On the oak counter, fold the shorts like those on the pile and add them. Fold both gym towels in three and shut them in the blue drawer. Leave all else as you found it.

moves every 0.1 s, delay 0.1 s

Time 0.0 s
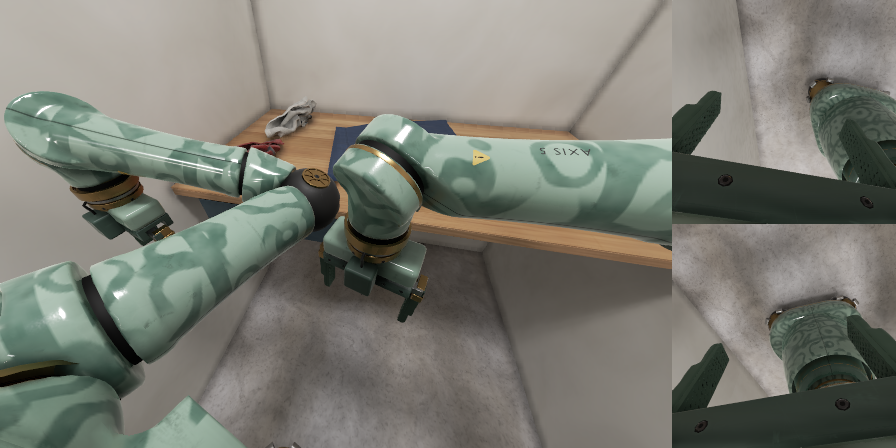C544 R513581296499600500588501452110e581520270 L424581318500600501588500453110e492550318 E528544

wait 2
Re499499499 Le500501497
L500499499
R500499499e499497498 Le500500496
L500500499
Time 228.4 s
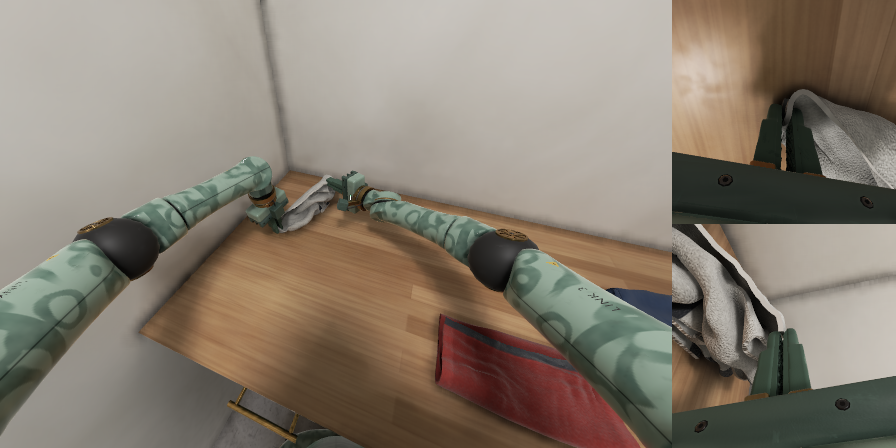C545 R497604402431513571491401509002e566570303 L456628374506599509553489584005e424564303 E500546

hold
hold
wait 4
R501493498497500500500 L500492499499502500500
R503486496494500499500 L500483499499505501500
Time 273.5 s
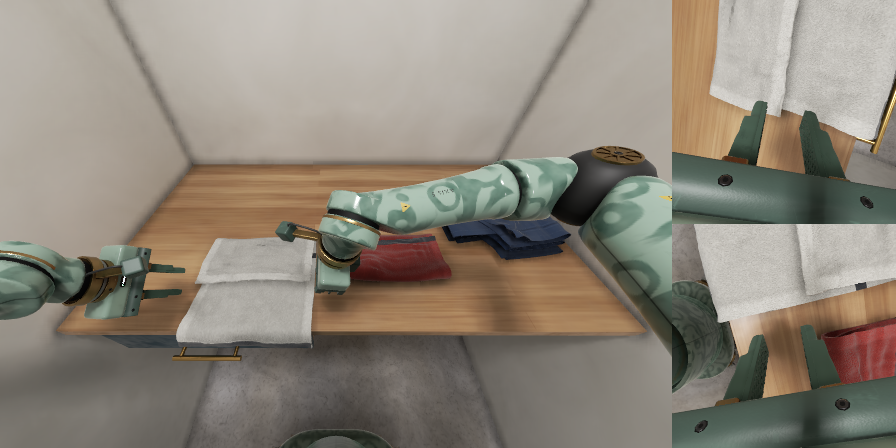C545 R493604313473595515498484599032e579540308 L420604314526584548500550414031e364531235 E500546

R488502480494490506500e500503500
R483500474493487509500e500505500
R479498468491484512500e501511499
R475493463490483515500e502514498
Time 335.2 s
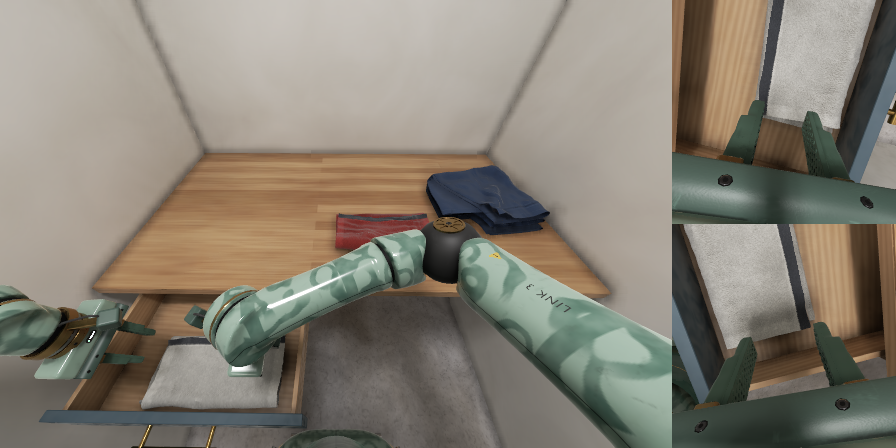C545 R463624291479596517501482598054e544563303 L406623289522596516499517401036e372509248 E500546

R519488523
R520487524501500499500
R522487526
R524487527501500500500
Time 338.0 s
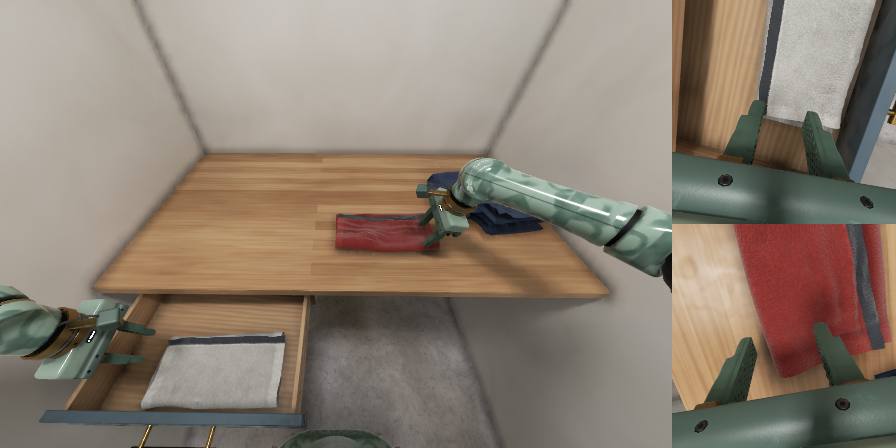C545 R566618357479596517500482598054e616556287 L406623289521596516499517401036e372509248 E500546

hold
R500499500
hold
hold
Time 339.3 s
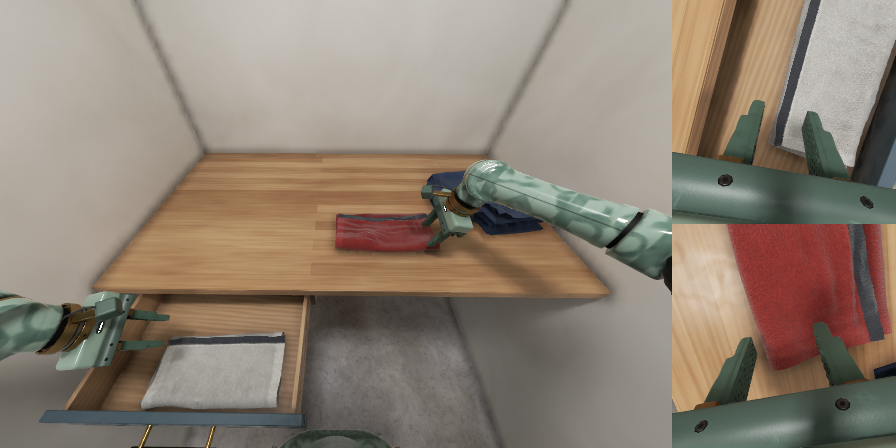C545 R567618357479596517500482598054e616556286 L414620297538586533511531405036e368516242 E500546

L513485532515492487500e493522488
L510484535516490488500
L506483538517488489500
L503483538517486490500e494530490
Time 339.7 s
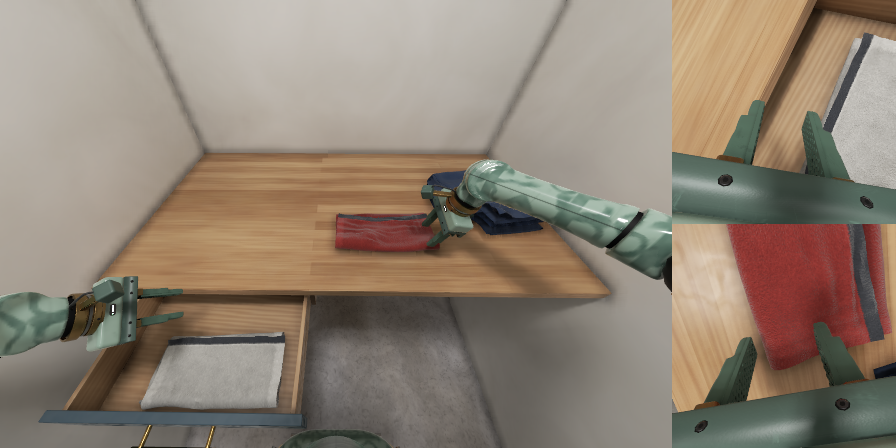C545 R567618357479596517500482598054e616556286 L419614311547569555529546416036e365526238 E500546

L498485538516485492500e496533493
L494489538514483494500e497534496
L492493536511482496500e498536500
L491499531507482498500
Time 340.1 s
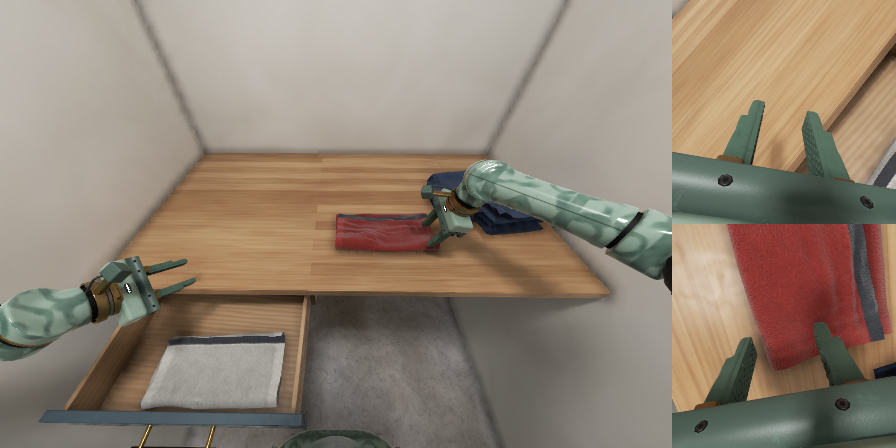C545 R567618357479596517500482598054e616556286 L418608327539550578551558437036e364540236 E500546

L493505527503484500500
L497512523498486501500e505534511
L503517518494488502500
L512521513490492503500
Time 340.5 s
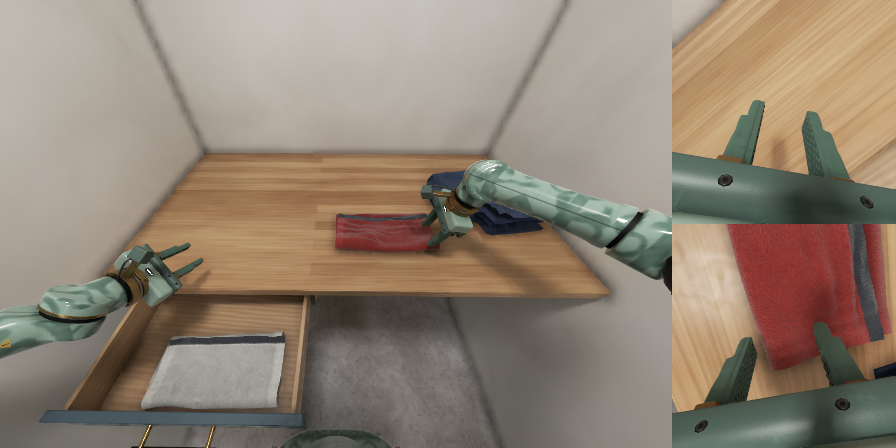C545 R567618357480596517500482598054e616556287 L416612339521548585564559451036e366554241 E500546

L520525507487496504500
L527525503484501504500
L533522500483506504500
L538516499482509504500
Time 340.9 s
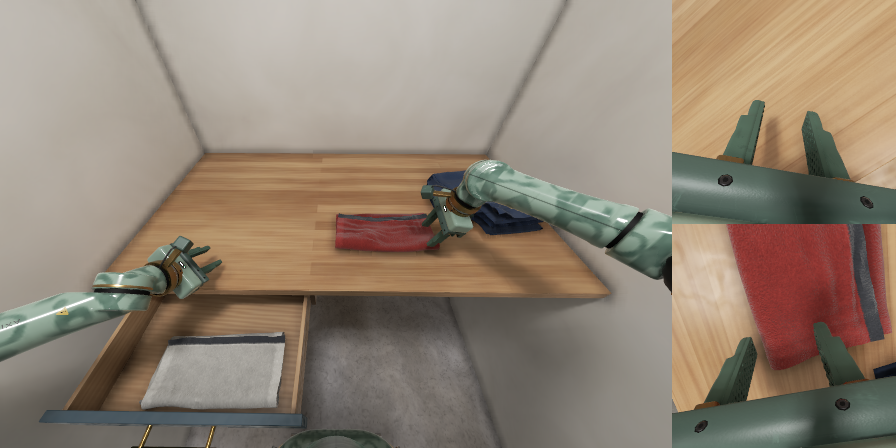C545 R567618357480596517500482598054e616556286 L425622342515565575562553442036e371565251 E500546

L540509500483510504500
L540500502484511504500
L539492503485512505500
L538486503487514505500
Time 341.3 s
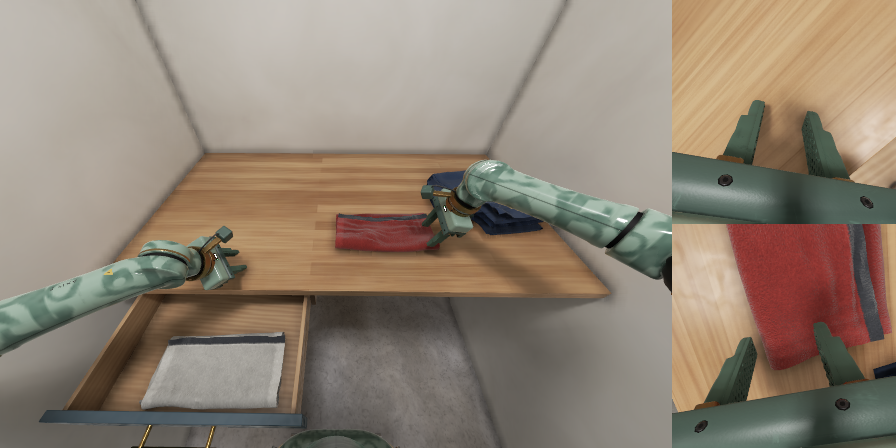C545 R567618357480596517500482598054e616556286 L441624343520581555548540422036e379570265 E500546

L536482501488515505500
L533480499489516505500
L530478497491516506500
L525479495493515506500
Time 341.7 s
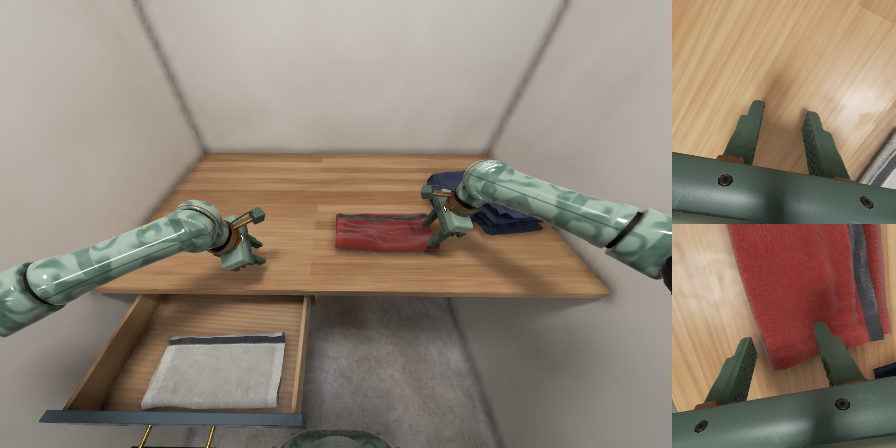C545 R567618357480596517500482598054e616556286 L454618343523590538530531410036e386569276 E500546

L521481495494514505500
L517484495495513504500
L513486496496510503500
L509489496497507502500
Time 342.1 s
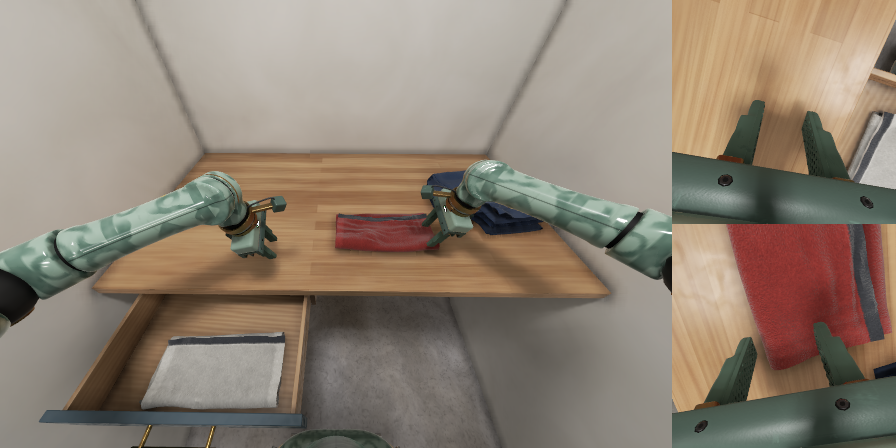C545 R567618357480596517500482598054e616556286 L464609341522595524506523403036e393563287 E500546

L506492497498505502500
L503496498
L501499499500501500500
hold
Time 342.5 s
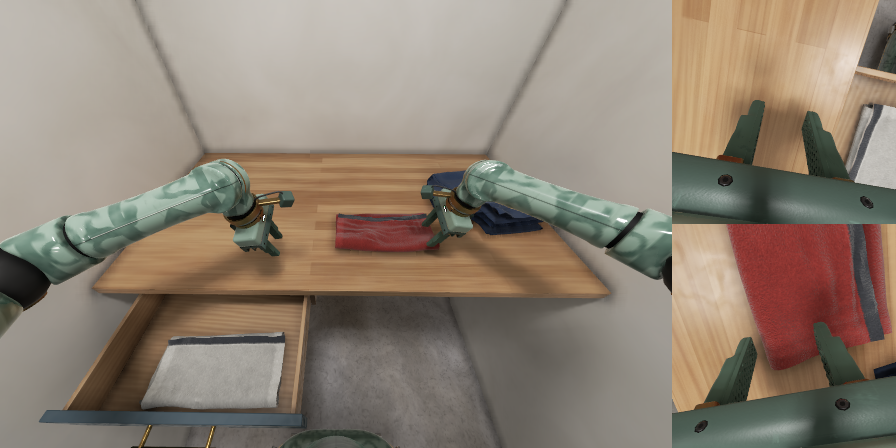C545 R567618357479596517500482598054e616556286 L466607341521596520500521402036e395562289 E500546

hold
L500499500
L506499502500500500518
L517500506
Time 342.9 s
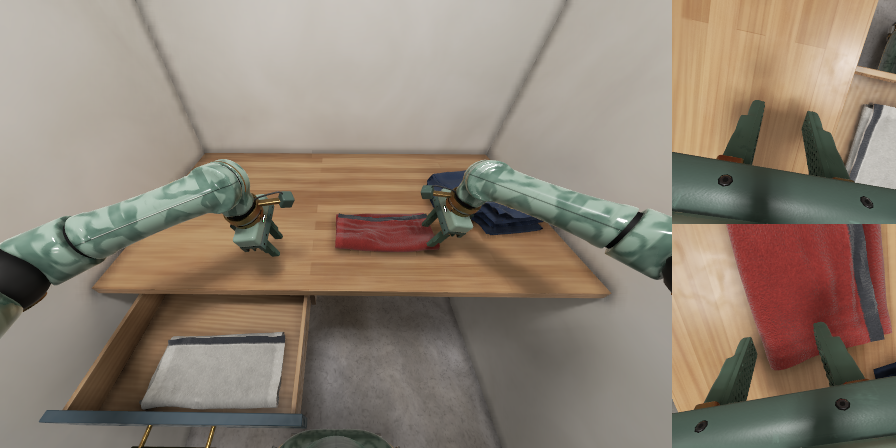C545 R567618357479596517500482598054e616556286 L466607341521596520499521402037e396562290 E500546

L527501511
L534501514499500500500
L539502515
L543503517
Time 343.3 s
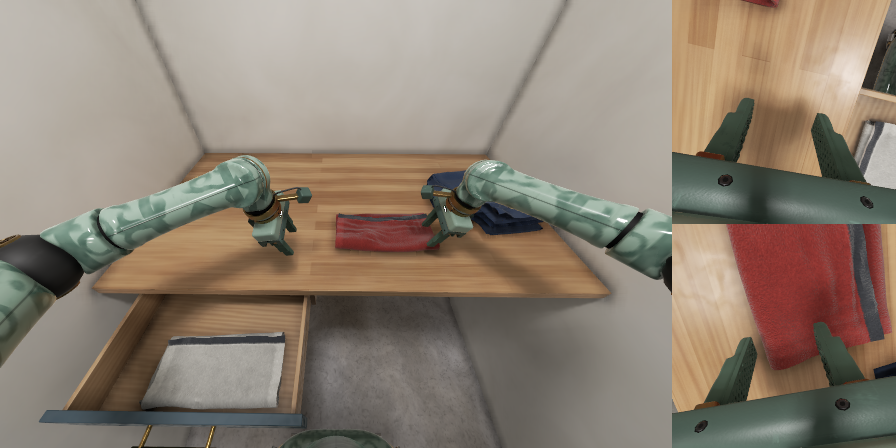C545 R567618357480596517500482598054e616556286 L478607346521596519499520402054e408563297 E500546

L545504518500499500500
L544505518
L542509517499500499500
L536512515
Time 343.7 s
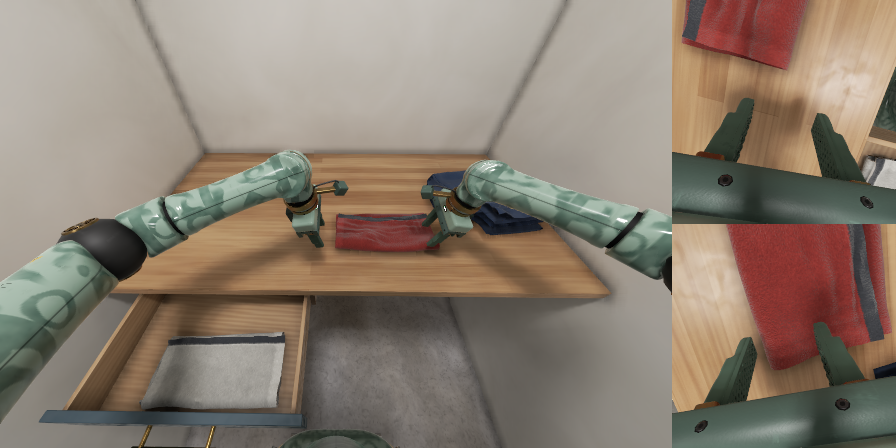C545 R567618357480596517500482598054e616556286 L496610353520596518500519402054e427564304 E500546

L531515513
L525516510500499500500
L518514507
L508507503500500500500
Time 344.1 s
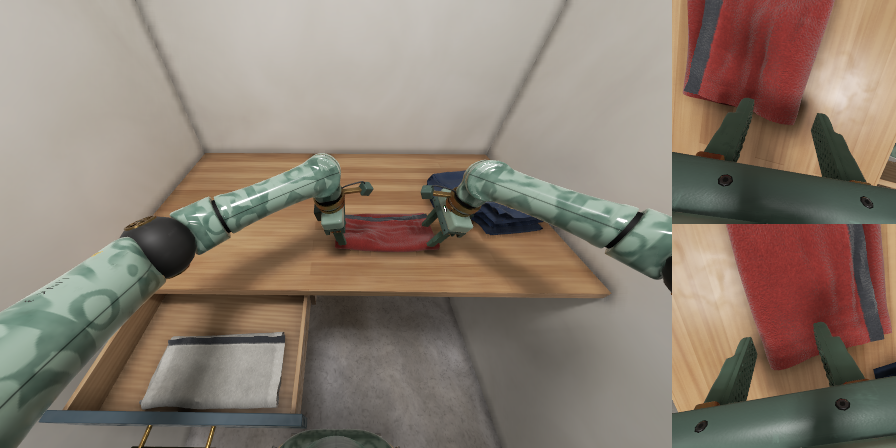C545 R567618357480596517500482598054e616556286 L509616358521596517500517401054e441565305 E500546

hold
hold
hold
R500501499 L500501499
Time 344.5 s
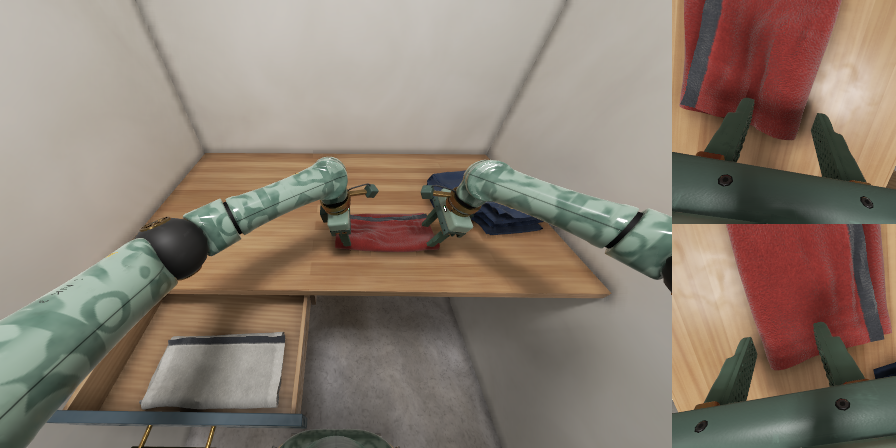C545 R567618357479596517500482598054e616556286 L510617359521596517500517401054e441565305 E500546

R500503499 L500503500
R499505499 L500505500
R499505500 L500505500
R499505500 L500505500
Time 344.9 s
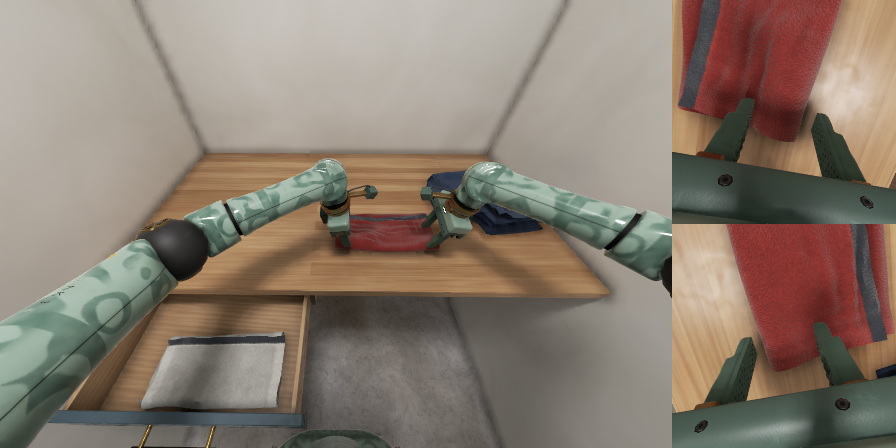C545 R567620357479596517500482598054e615557286 L510619359521596517500517401054e442566304 E500546

R500505499 L500505500
R500506499 L500505500
R500505499 L500505500
R499505499 L500505500
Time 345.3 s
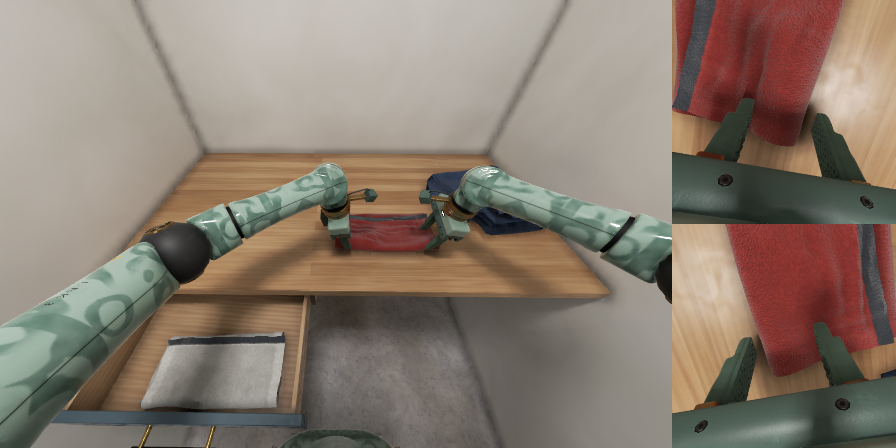C545 R567622357479596517500483598054e615558286 L510621359521596517500517401054e442567304 E500546

R499505499 L500505500
R500505499 L500505499
R500505499 L500505499
R500506499 L500505500
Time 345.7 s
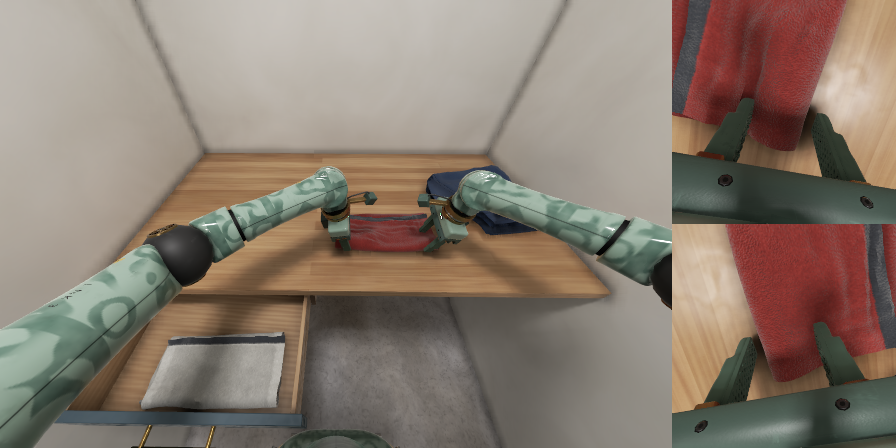C545 R567625357479596517500482598054e615559286 L510623359521596517500517401054e443569303 E500546

R499506500 L500505500
R499505500 L500505500
R499504499 L500505500
R500502499
